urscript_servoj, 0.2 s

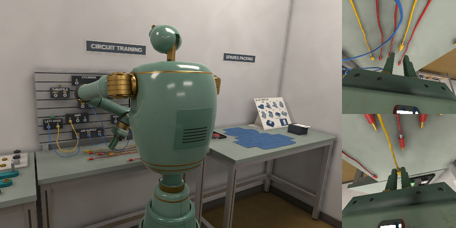R joints 100 28 -134 112 -136 97 -31, 383 -263 63, 1 -51 -86, 100 1 1, 12. L joints 86 22 -117 104 -146 115 -38, 381 183 51, -1 50 -86, -100 -1 0, 24. Torso joints 354. Base. Camera -888 559 523, 84 -51 -20, -51 -86 5
servoj([1.7470, 0.4963, -2.3357, 1.9619, -2.3796, 1.6941, -0.5413]) # right
rq_move(228) # right
servoj([1.5025, 0.3772, -2.0390, 1.8227, -2.5553, 2.0033, -0.6684]) # left
rq_move(199) # left
set_torso([0.354])
set_base([0.000, 0.000, 0.0000])

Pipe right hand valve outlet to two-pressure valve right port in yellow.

rq_move(255) # right
servoj([1.4672, 0.3636, -2.0479, 1.7793, -2.5671, 1.9748, -0.6640]) # left
rq_move(205) # left
